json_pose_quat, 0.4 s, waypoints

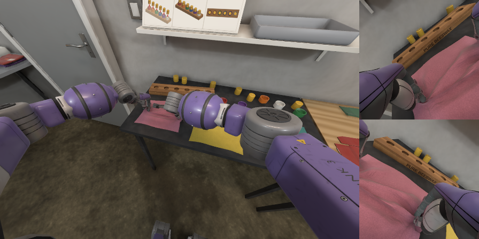R 579 137 18, 1 0 -100, 100 -2 1, 0, tips 16 44 122, 19 56 124, 2 48 125, -12 48 122. L 585 326 19, 0 0 -100, -100 2 0, 0, tips 12 -55 118, 21 -47 124, 4 -60 123, -13 -53 122. Base. Head 15 50. Camera 159 20 513, 62 17 -77, 26 -97 0
{"right": {"position": [0.579, 0.137, 0.018], "rotation": [0.003, 0.713, 0.701, 0.002], "gripper": 0.000, "thumb": [0.016, 0.044, 0.122], "index": [0.019, 0.056, 0.124], "middle": [0.002, 0.048, 0.125], "ring": [-0.012, 0.048, 0.122]}, "left": {"position": [0.585, 0.326, 0.019], "rotation": [0.001, -0.701, 0.714, -0.001], "gripper": 0.000, "thumb": [0.012, -0.055, 0.118], "index": [0.021, -0.047, 0.124], "middle": [0.004, -0.060, 0.123], "ring": [-0.013, -0.053, 0.122]}, "base": [0.000, 0.000, 0.000], "head": [0.263, 0.874]}

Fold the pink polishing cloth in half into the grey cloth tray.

{"right": {"position": [0.580, 0.137, 0.042], "thumb": [0.020, 0.069, 0.109], "index": [0.020, 0.038, 0.116], "middle": [0.005, 0.039, 0.120], "ring": [-0.012, 0.047, 0.122]}, "left": {"position": [0.583, 0.326, 0.042], "rotation": [0.001, -0.701, 0.713, 0.000], "thumb": [0.015, -0.041, 0.124], "index": [0.021, -0.048, 0.125], "middle": [0.004, -0.063, 0.125], "ring": [-0.013, -0.050, 0.122]}}
